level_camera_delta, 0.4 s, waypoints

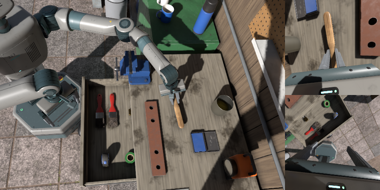R -238 907 338, 0 100 0, -64 0 -77, 128. L 299 1135 509, 33 94 -12, -94 31 -16, 21. Camera 1326, 9 90 43, 100 -10 0

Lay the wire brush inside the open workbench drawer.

R500501500 L492476498501500500490
